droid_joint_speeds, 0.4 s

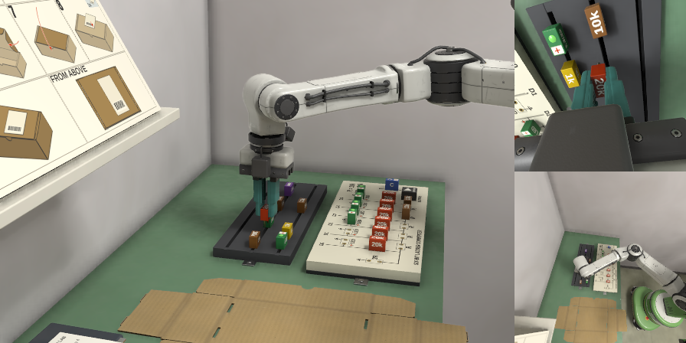R joints 49 87 -95 84 87 -85 -52, 927 -155 50, 0 0 -100, 100 -5 0, 15. Torso joints 364. Base. Camera 615 1076 530, 25 -92 -30, -97 -26 0

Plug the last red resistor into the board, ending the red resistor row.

[0.43, 0.06, 0.02, 1.01, -0.01, -0.06, 1.99, 1.00, -0.005, 0.000, 0.000, 0.000]
